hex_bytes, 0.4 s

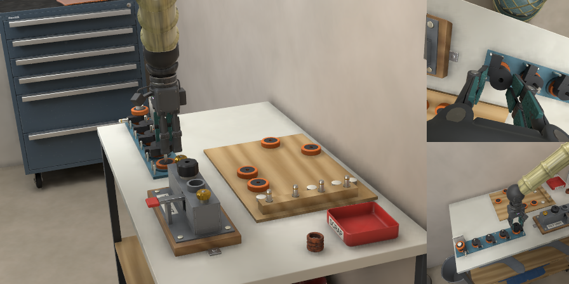R -145 611 1520, -1 100 0, -28 0 96, 47. Camera 686, -2 38 93, 100 6 0

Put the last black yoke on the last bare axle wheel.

7FE7F7948800800800AB7
